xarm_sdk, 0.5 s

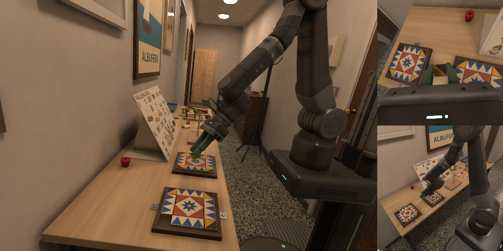R 528 114 115, 58 27 -77, 30 -95 -11, 29. Camera 560 724 389, 0 -96 -29, -100 -3 9
arm.set_servo_cartesian([527.8, 113.8, 114.6, -171.7, -39.2, 12.2])
arm.set_gripper_position(222)

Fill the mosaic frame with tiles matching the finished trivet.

arm.set_servo_cartesian([549.8, 181.1, 115.0, -172.1, -41.3, 33.8])
arm.set_gripper_position(2)
